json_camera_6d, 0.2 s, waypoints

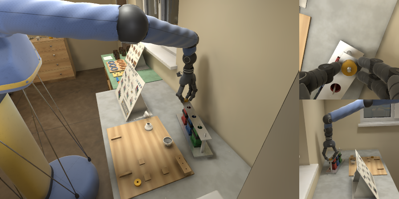R 229 -7 1051, 4 84 54, 83 -33 45, 32, tips 0 -28 176, 15 26 178, -15 27 178. Base. Camera 1471, -4 -84 -54
{"arm": {"position": [0.229, -0.007, 1.051], "rotation": [-0.550, -0.432, 0.715, 0.834, -0.325, 0.445], "gripper": 0.032, "thumb": [0.000, -0.028, 0.176], "index": [0.015, 0.026, 0.178], "middle": [-0.015, 0.027, 0.178]}, "base": [0.000, 0.000, 0.000]}

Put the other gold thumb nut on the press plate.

{"arm": {"position": [0.228, -0.016, 1.043], "rotation": [-0.558, -0.430, 0.710, 0.829, -0.329, 0.452], "gripper": 0.035, "thumb": [0.000, -0.030, 0.176], "index": [0.015, 0.028, 0.178], "middle": [-0.015, 0.029, 0.178]}, "base": [0.000, 0.000, 0.000]}
